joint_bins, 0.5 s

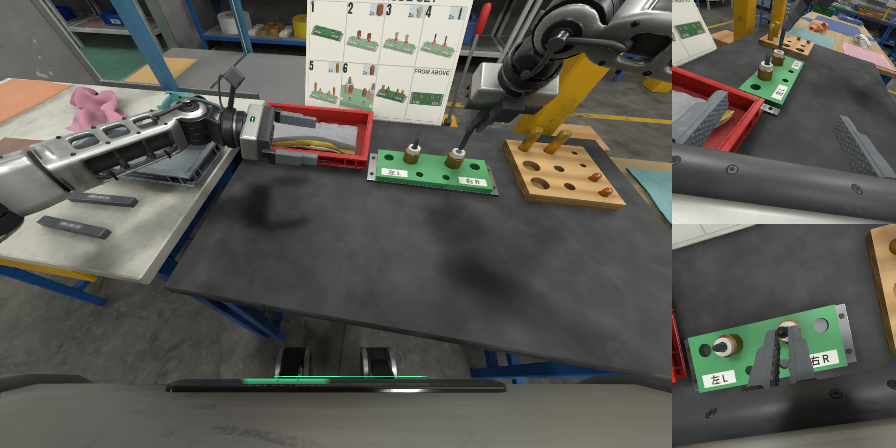R joints 103 56 -99 104 -107 75 60, 535 -281 951, 46 -8 -88, -18 -98 0, 11. L joints 68 46 -78 86 -27 46 -86, 504 51 938, 7 -98 -21, -100 -7 0, 110. Torso joints 342. Base. Head 0 55. Camera 112 0 1204, 57 0 -82, 0 -100 0

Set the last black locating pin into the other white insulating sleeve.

125 128 127 129 125 125 130 15 128 128 128 128 128 128 128 255 128 128 128 128 128 128
